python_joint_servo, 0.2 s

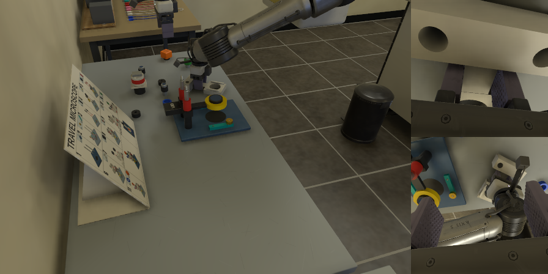R joints 80 29 -80 106 83 -97 76, 489 -84 296, 0 0 -100, 0 -100 0, 94. L joints 64 -6 -112 83 65 -69 62, 350 -133 17, 0 0 -100, -60 -80 0, 32. Torso joints 390. Base. Camera 645 1016 694, -21 -74 -64, -96 27 -1
right.servo_j([1.394, 0.506, -1.398, 1.847, 1.444, -1.696, 1.320])
right.gripper.move(0.094)
left.servo_j([1.123, -0.099, -1.962, 1.456, 1.140, -1.212, 1.084])
left.gripper.move(0.032)
torso.move(0.390)
base.move(0.000, 0.000, 0.000)

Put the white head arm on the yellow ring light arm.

left.gripper.move(0.000)
